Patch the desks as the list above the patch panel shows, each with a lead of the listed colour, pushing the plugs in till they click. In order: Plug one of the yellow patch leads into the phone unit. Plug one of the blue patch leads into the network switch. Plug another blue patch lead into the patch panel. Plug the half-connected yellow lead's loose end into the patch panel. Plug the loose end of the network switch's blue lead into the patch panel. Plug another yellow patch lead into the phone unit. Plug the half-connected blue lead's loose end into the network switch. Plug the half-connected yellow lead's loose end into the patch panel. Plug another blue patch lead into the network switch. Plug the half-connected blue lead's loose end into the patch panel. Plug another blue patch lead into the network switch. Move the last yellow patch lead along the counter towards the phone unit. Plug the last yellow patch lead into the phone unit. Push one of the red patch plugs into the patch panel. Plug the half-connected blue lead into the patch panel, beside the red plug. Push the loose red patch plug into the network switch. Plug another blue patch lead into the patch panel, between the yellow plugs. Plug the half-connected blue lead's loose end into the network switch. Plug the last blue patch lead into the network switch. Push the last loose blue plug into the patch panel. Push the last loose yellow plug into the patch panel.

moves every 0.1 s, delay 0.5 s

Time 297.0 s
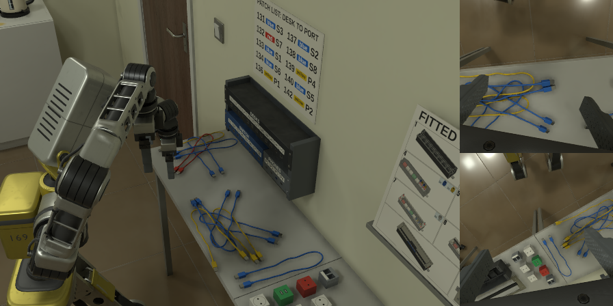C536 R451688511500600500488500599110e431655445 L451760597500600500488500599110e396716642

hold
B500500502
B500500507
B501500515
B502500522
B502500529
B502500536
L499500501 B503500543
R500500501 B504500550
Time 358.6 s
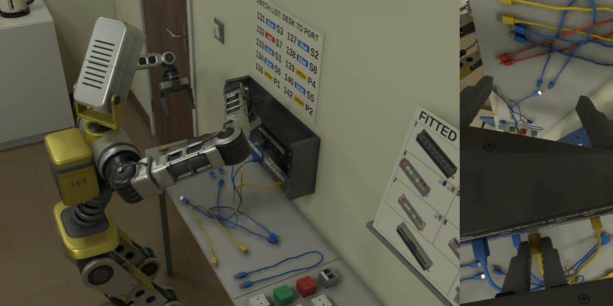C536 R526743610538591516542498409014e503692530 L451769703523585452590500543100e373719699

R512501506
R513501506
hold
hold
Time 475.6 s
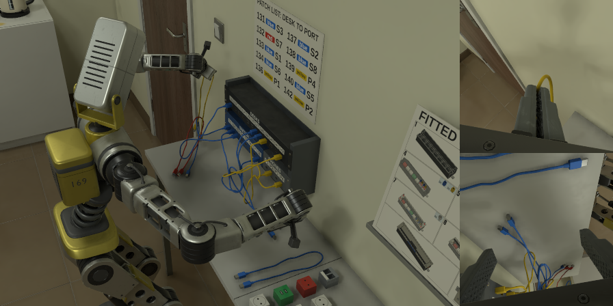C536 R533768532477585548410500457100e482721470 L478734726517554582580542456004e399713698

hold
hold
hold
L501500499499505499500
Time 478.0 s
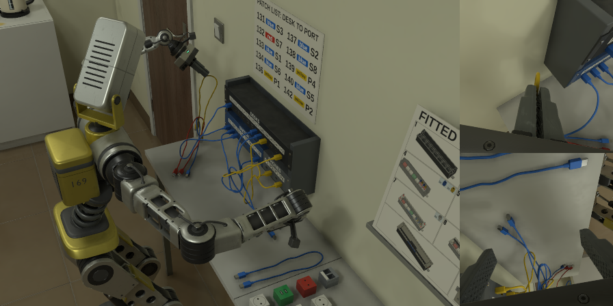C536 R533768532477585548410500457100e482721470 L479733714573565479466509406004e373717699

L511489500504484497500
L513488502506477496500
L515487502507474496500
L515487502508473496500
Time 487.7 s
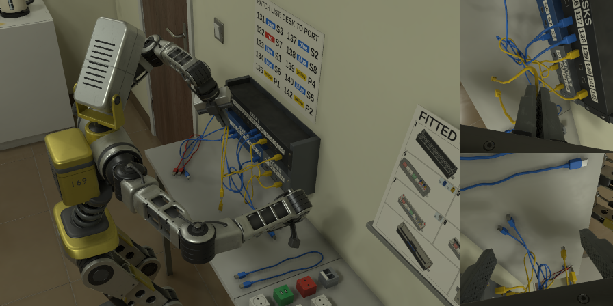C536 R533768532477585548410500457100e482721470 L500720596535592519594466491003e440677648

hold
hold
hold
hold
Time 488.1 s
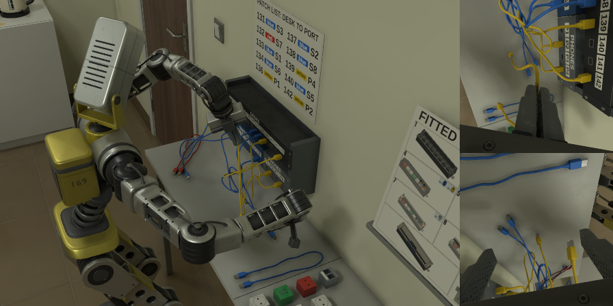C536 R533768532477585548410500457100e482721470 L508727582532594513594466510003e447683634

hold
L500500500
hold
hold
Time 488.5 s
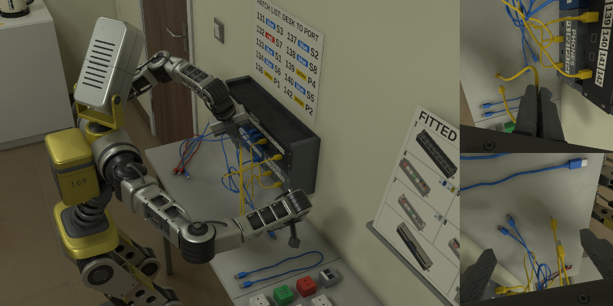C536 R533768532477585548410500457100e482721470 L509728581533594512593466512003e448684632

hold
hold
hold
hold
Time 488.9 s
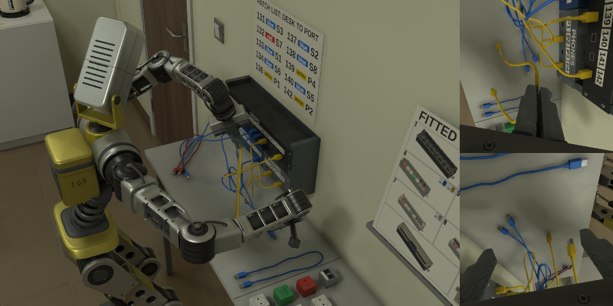C536 R533768532477585548410500457100e482721470 L509728581533594512593466512003e448684632

hold
hold
hold
hold
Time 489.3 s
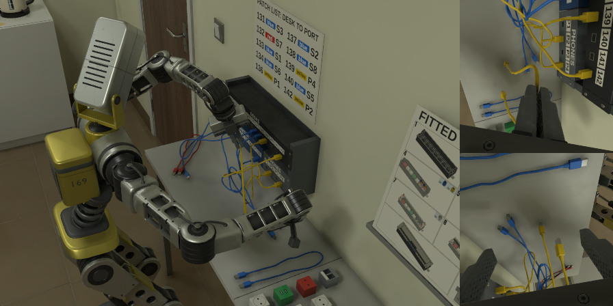C536 R533768532477585548410500457100e482721470 L509728581533594512593466512003e448684632

hold
hold
hold
hold
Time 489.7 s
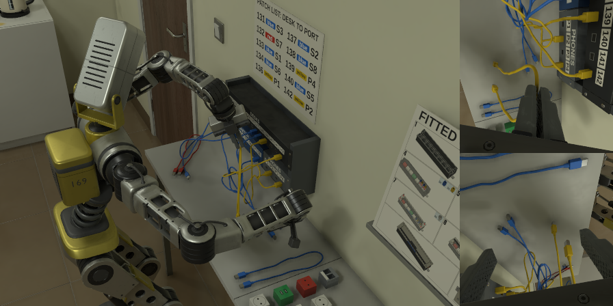C536 R533768532477585548410500457100e482721470 L509728581533594512593466512003e448684632

hold
hold
hold
hold
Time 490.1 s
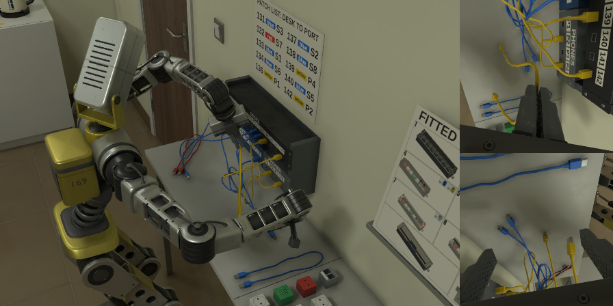C536 R533768532477585548410500457100e482721470 L509728581533594512593466512003e448684632

hold
hold
hold
hold
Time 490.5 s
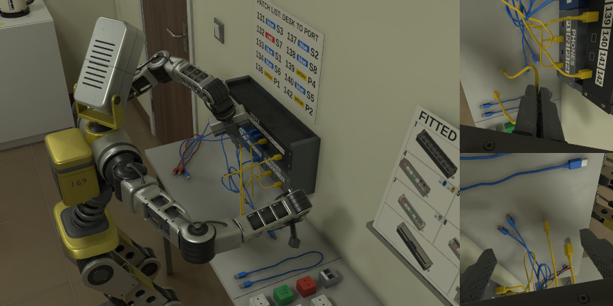C536 R533768532477585548410500457100e482721470 L509728581533594512593466512003e448684632

hold
hold
hold
hold
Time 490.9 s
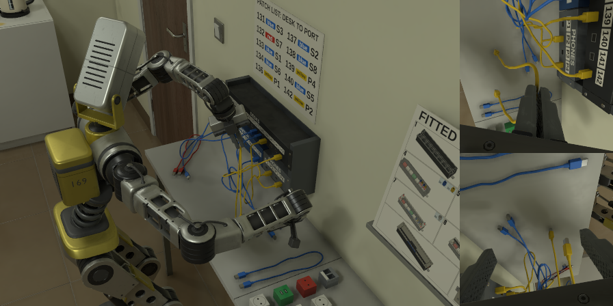C536 R533768532477585548410500457100e482721470 L509728581533594512593466512003e448684632

hold
hold
hold
hold
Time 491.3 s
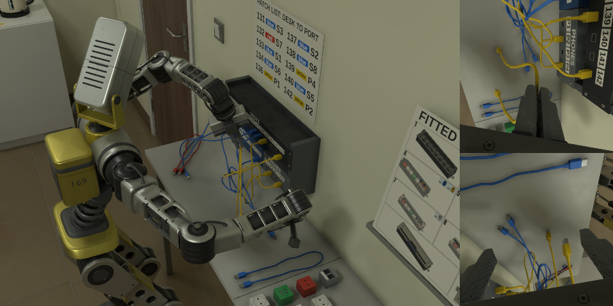C536 R533768532477585548410500457100e482721470 L509728581533594512593466512003e448684632

hold
hold
hold
hold
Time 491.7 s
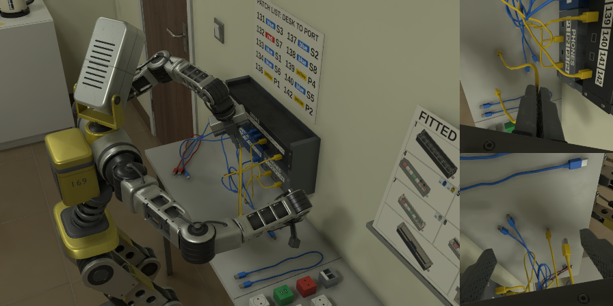C536 R533768532477585548410500457100e482721470 L509728581533594512593466512003e448684632

hold
hold
hold
hold
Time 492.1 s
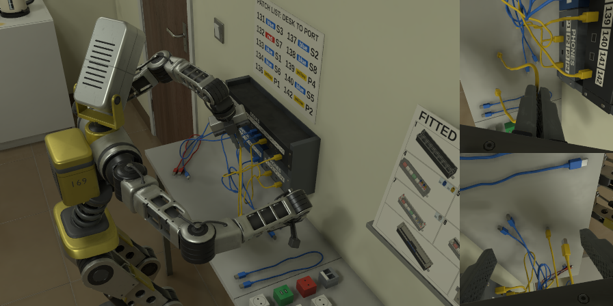C536 R533768532477585548410500457100e482721470 L509728581533594512593466512003e448684632

hold
hold
hold
hold
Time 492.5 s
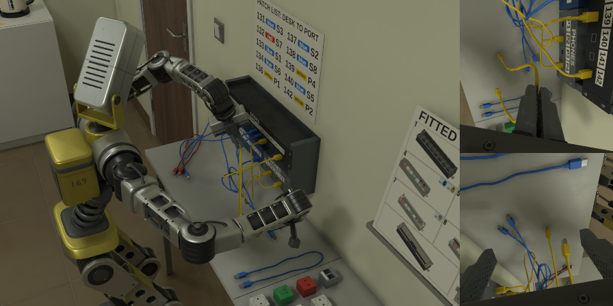C536 R533768532477585548410500457100e482721470 L509728581533594512593466512003e448684632

hold
hold
L495505504500499503500
L490510509500499506500
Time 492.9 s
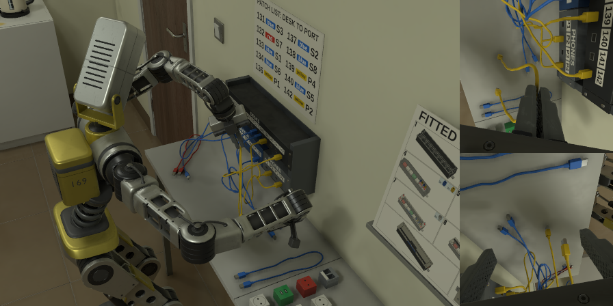C536 R533768532477585548410500457100e482721470 L509728581533594512593466512003e448684632

L484516516501499509500
L480521520501499511500
L476524523501499514500
L474526524502499515500
L474527524502500515500
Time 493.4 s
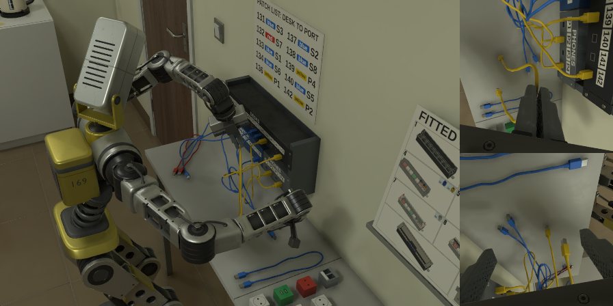C536 R533768532477585548410500457100e482721470 L508728581531594512594467512003e448684632

L475528522502501514500
L476530520504502512500
L477532517505504510500
L478533514506506508500
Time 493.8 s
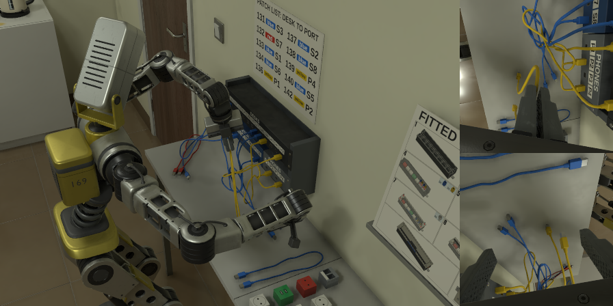C536 R533768532477585548410500457100e482721470 L500737589516598514598482513003e449688640

L480535513506508507500
L481535512506508506500
L482535511506508505500
L483534510505507504500
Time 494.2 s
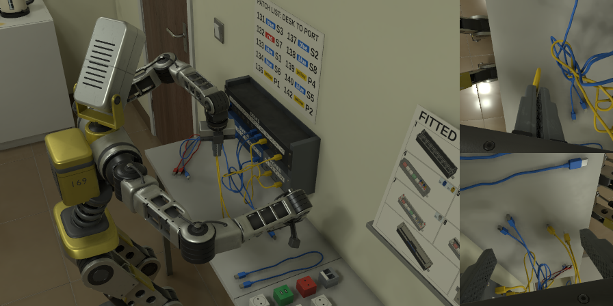C536 R533768532477585548410500457100e482721470 L489749599496598518599502512003e449693648

L486532509502505503500
L490529508499503501500
L493527508497502500500
L495526507496501499500
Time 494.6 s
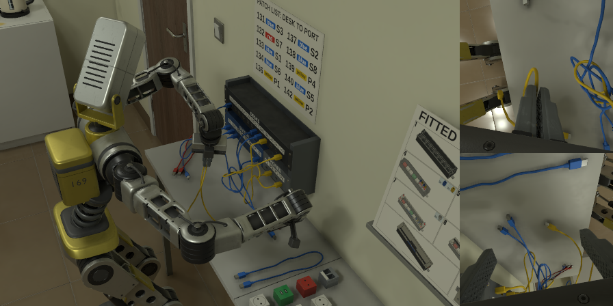C536 R533768532477585548410500457100e482721470 L480764605488595527599512502003e450699651

L496526506494500498500
L496526507494500498500
L496525507494500499500
L496525506494500499500
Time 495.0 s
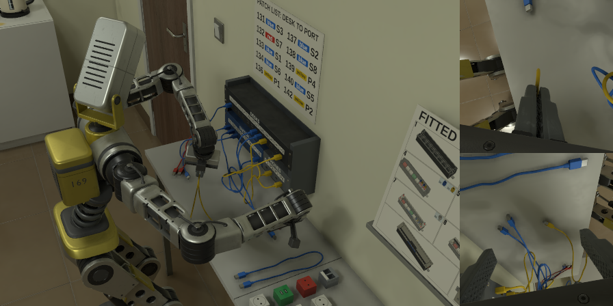C536 R533768532477585548410500457100e482721470 L474778609486594532598516494003e451706653

L496525506494499499500
L495525507494500498500e493510513
L496525507494500498500e493511512
L496523506494500499500
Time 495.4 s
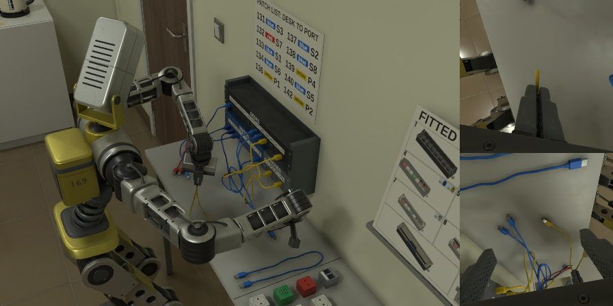C536 R533768532477585548410500457100e482721470 L472790612488596525599514493003e449712659

L497521505495500499500
L497517505496500499500
L497513504
L499507502499500500500
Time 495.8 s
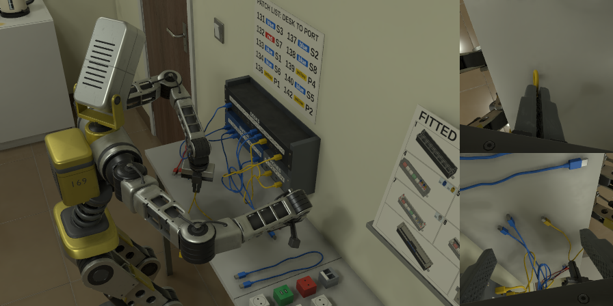C536 R533768532477585548410500457100e482721470 L470801615490598516599511492003e447717665

hold
hold
L500500500
hold
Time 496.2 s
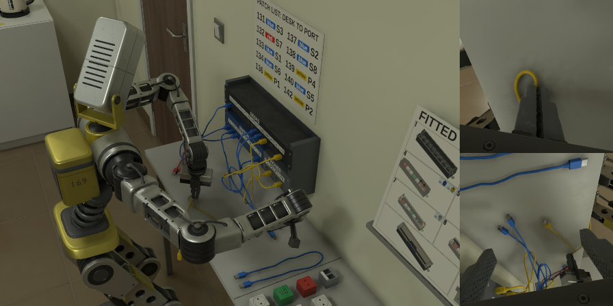C536 R533768532477585548410500457100e482721470 L469810617492599509599509491003e443723670

hold
hold
hold
L503493498501501499500
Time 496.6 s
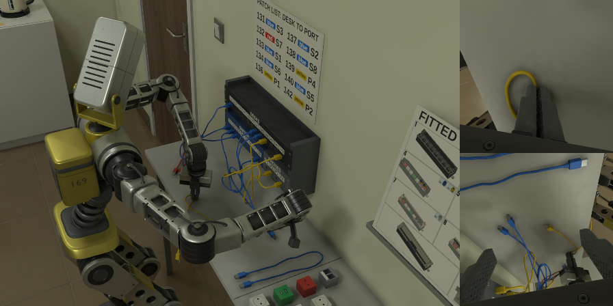C536 R533768532477585548410500457100e482721470 L468811617492599508599509491003e443724670

L506485496501502498500
L509475494502503498500
L511468492504503498500
L513462490505503497500
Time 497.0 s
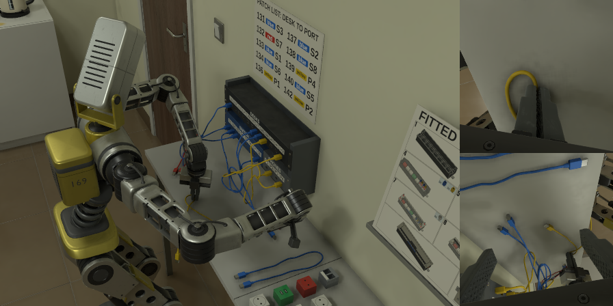C536 R533768532477585548410500457100e482721470 L468811617492599508599509491003e443724670

L513460489504504497500
L514459489504504497500
L515459490505504497500
L514458490505504496500
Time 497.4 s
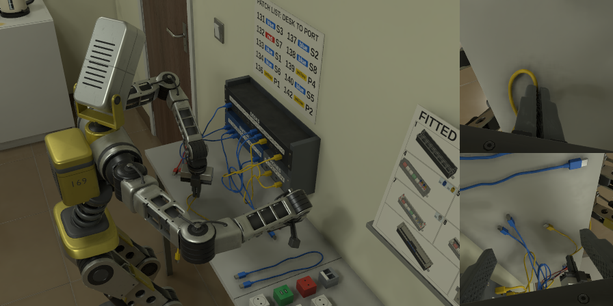C536 R533768532477585548410500457100e482721470 L470805616494599510599507488003e444720669

L514458489504504496500
L514459489504504496500
L515459489504504496500
L515459489504504496500
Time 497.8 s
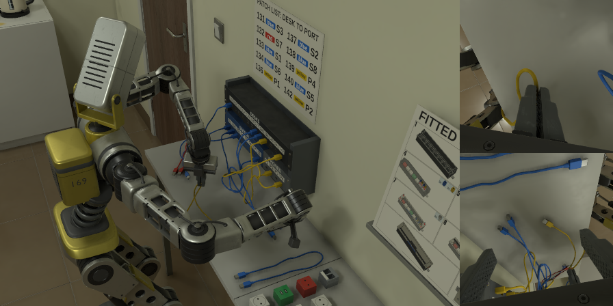C536 R533768532477585548410500457100e482721470 L476788611499599517599503483003e447710664

L515460489505504496500
L516465489506506494500
L518470488507508491500
L520476487508510487500e497481479
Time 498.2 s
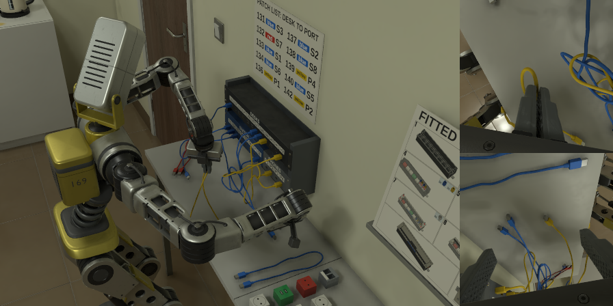C536 R533768532477585548410500457100e482721470 L482770607506597523597499478003e448700657

L521481487509512484500
L522485486510513482500
L523487485509513481500
L521489485507512481500
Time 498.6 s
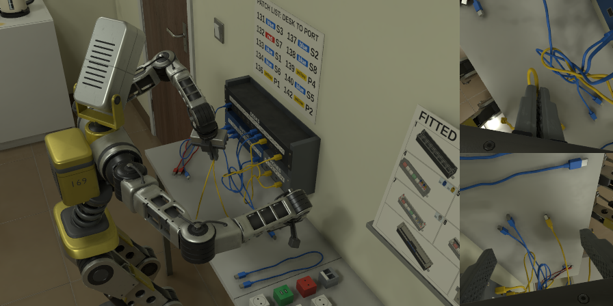C536 R533768532477585548410500457100e482721470 L489753602515594530595494470003e448691649

L519490486505510483500
L515491489503507486500
L510493492502505490500
L505496496501503495500
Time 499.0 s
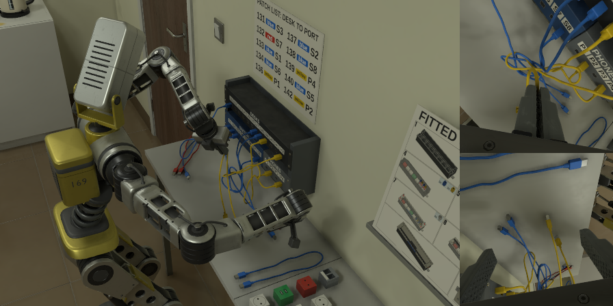C536 R533768532477585548410500457100e482721470 L498744596540584537586479453003e447684641

hold
hold
hold
hold
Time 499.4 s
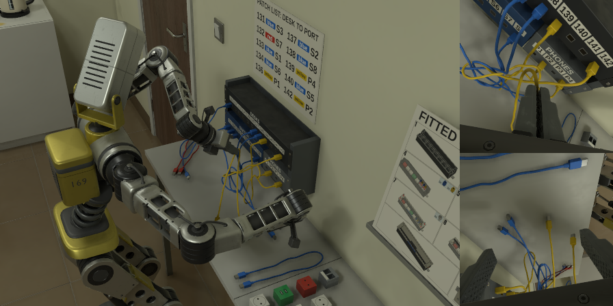C536 R533768532477585548410500457100e482721470 L506740591565567536571464439003e446681635

hold
hold
hold
hold
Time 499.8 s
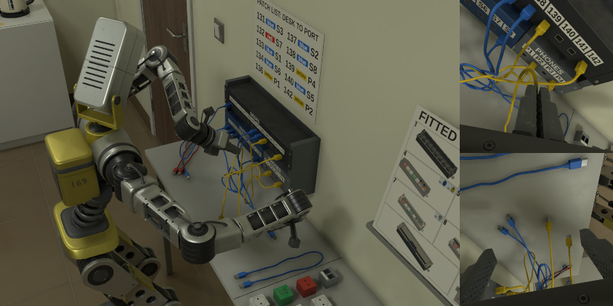C536 R533768532477585548410500457100e482721470 L508739589569564535568462437003e446681635

hold
hold
hold
hold
